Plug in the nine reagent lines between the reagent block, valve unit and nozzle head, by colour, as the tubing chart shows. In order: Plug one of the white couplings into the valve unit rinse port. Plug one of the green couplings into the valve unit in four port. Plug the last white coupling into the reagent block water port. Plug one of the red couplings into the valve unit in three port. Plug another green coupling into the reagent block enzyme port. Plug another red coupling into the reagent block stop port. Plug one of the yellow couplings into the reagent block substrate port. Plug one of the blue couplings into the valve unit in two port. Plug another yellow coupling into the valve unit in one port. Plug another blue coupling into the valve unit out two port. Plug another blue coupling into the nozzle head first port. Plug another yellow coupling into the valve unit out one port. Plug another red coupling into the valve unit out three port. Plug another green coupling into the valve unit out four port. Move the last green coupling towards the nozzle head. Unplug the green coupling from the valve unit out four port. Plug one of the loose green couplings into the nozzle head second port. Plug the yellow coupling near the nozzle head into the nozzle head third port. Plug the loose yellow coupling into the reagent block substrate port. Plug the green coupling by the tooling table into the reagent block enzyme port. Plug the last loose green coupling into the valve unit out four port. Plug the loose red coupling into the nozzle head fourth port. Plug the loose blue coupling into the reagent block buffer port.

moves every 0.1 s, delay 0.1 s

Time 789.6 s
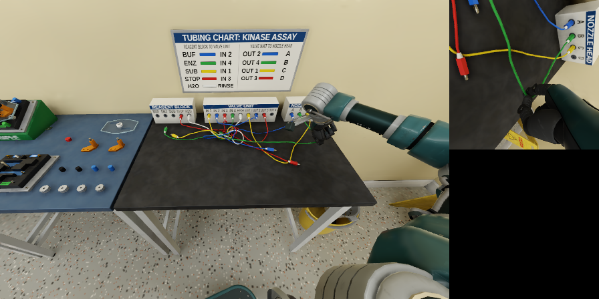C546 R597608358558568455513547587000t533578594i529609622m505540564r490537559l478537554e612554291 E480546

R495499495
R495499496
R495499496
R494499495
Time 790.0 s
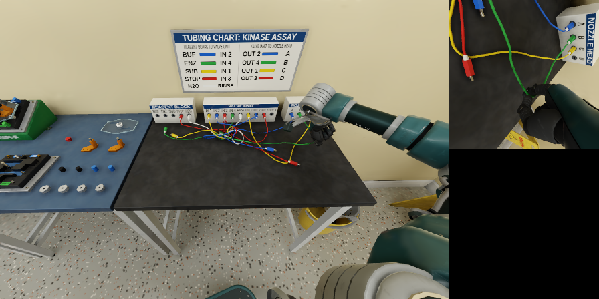C546 R595608357558568455513547587000t533578594i528609622m505540564r490537559l478537554e612554291 E480546

R494498495i500500501
Ri500501500
R498499498i500499500
Ri500499500
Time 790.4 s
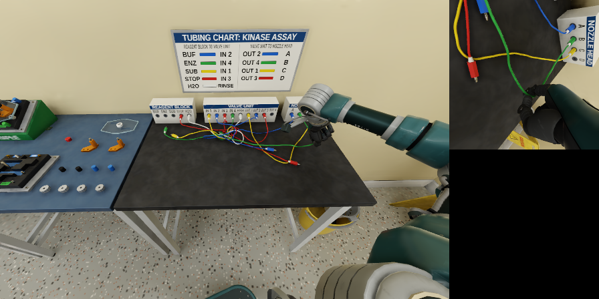C546 R594608356558568455513547587000t533578594i529610622m505540564r490537559l478537554e612554291 E480546

Ri500498500
hold
R501499498
R504499498
R505499498
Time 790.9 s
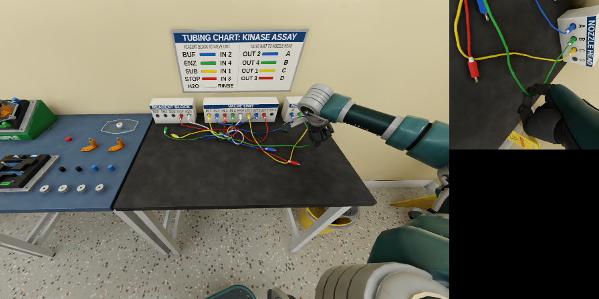C546 R594608356558568455513547587000t533578594i529609621m505540564r490537559l478537554e612555290 E480546

R505499498
R505499498
R505499499i500500501
R505500499
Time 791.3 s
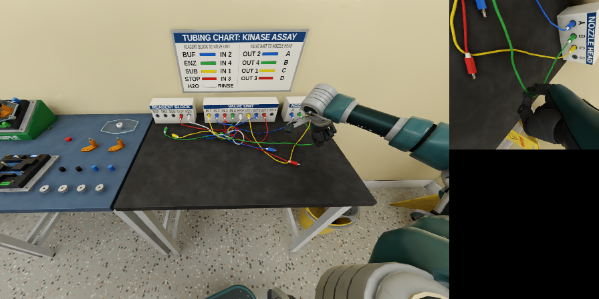C546 R597608356558568455513547587000t533578594i529609621m505540564r490537559l478537554e613555289 E480546

R505500498
R505499498i500499500
R504499498
R504499499i500498500
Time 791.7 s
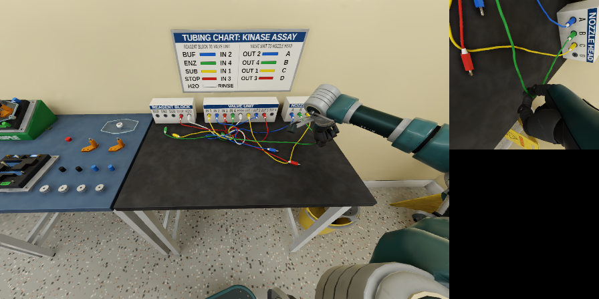C546 R599608356558568455513547587000t533578594i529610621m505540564r490537559l478537554e613555288 E480546

R505499499
R505499499
R505499499i499499500
R505499499
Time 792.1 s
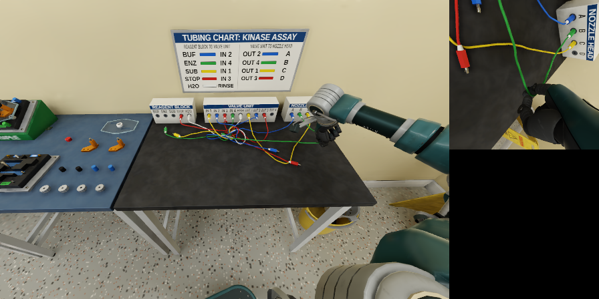C546 R601608356558568455513547587000t533578594i530609621m505540564r490537559l478537554e614555287 E480546

R505499499
R505499498
R505499498
R505499499i498500501
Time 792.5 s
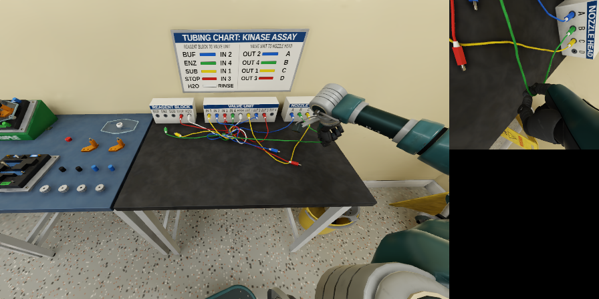C546 R603608356558568455513547587000t533578594i530610621m505540564r490537559l478537554e614555286 E480546

R504499499
R504500499i498499501
R505500499i498498501
R506499499i498497501
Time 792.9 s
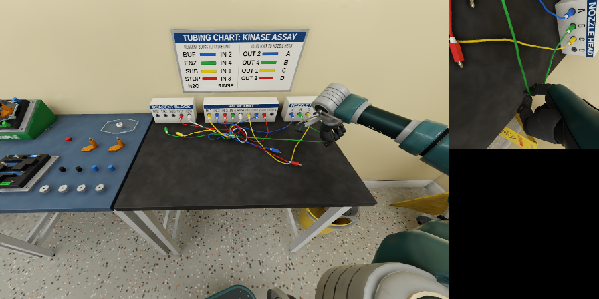C546 R605608357558568455513547587000t533578594i529611621m505540564r490537559l478537554e615555286 E480546

R506499499
R505499499
R505499499i498498501
R506499499
